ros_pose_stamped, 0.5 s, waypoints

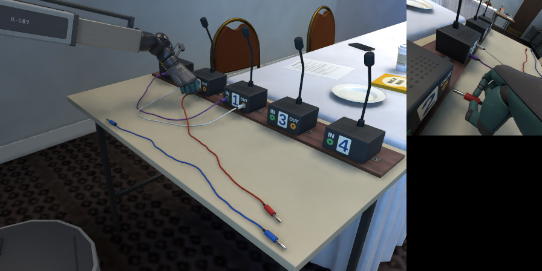R 772 136 33, 27 9 -96, 32 -95 0, 0, tips 17 36 105, 20 56 104, 7 33 70, -8 29 64, -17 31 57. Base. Camera 354 -1045 549, 32 81 -49, 93 -37 -1
pose: {position: {x: 0.7716, y: 0.1361, z: 0.0326}, orientation: {x: -0.977, y: -0.160, z: -0.140, w: 0.023}}
gripper: {position: 0.0000}
thumb: {thumb_x: 0.0166, thumb_y: 0.0361, thumb_z: 0.1053}
index: {index_x: 0.0196, index_y: 0.0557, index_z: 0.1036}
middle: {middle_x: 0.0069, middle_y: 0.0327, middle_z: 0.0699}
ring: {ring_x: -0.0076, ring_y: 0.0288, ring_z: 0.0643}
little: {little_x: -0.0171, little_y: 0.0310, little_z: 0.0567}
base: {forward: 0.0000, left: 0.0000, turn_left: 0.000}

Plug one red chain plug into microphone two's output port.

pose: {position: {x: 0.7838, y: 0.1398, z: 0.0326}, orientation: {x: -0.974, y: -0.156, z: -0.160, w: 0.027}}
gripper: {position: 0.0001}
thumb: {thumb_x: 0.0195, thumb_y: 0.0555, thumb_z: 0.0911}
index: {index_x: 0.0228, index_y: 0.0387, index_z: 0.0906}
middle: {middle_x: 0.0069, middle_y: 0.0329, middle_z: 0.0697}
ring: {ring_x: -0.0078, ring_y: 0.0291, ring_z: 0.0633}
little: {little_x: -0.0164, little_y: 0.0308, little_z: 0.0582}
base: {forward: 0.0001, left: 0.0000, turn_left: 0.000}
